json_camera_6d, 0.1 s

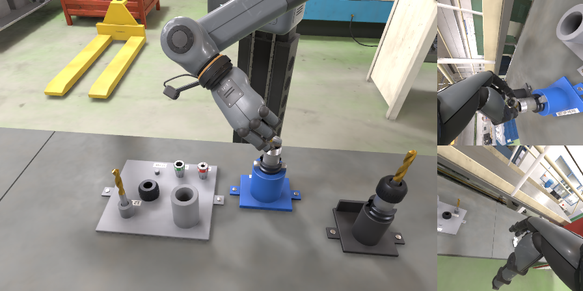R -335 -334 649, -2 76 65, -50 56 -66, 96, tips 17 -13 122, 29 106 124, 6 107 125, -18 107 121. L 91 -17 563, 67 42 61, -27 -63 73, 7, tips 16 -29 123, 25 -62 125, 6 -44 65, -13 -42 58. Base. Camera 519, 2 -76 -65
{"right": {"position": [-0.335, -0.334, 0.649], "rotation": [0.867, 0.336, -0.368, -0.498, 0.559, -0.663], "gripper": 0.096, "thumb": [0.017, -0.013, 0.122], "index": [0.029, 0.106, 0.124], "middle": [0.006, 0.107, 0.125], "ring": [-0.018, 0.107, 0.121]}, "left": {"position": [0.091, -0.017, 0.563], "rotation": [-0.693, 0.655, 0.303, -0.272, -0.626, 0.731], "gripper": 0.007, "thumb": [0.016, -0.029, 0.123], "index": [0.025, -0.062, 0.125], "middle": [0.006, -0.044, 0.065], "ring": [-0.013, -0.042, 0.058]}, "base": [0.000, 0.000, 0.000]}

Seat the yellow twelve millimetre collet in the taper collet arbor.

{"right": {"position": [-0.335, -0.334, 0.650], "rotation": [0.867, 0.336, -0.368, -0.498, 0.559, -0.663], "gripper": 0.096, "thumb": [0.017, -0.013, 0.122], "index": [0.029, 0.106, 0.124], "middle": [0.006, 0.107, 0.125], "ring": [-0.018, 0.107, 0.121]}, "left": {"position": [0.092, -0.025, 0.556], "rotation": [-0.738, 0.612, 0.285, -0.242, -0.634, 0.734], "gripper": 0.000, "thumb": [0.019, -0.046, 0.119], "index": [0.024, -0.047, 0.119], "middle": [0.006, -0.045, 0.064], "ring": [-0.013, -0.042, 0.057]}, "base": [0.000, 0.000, 0.000]}
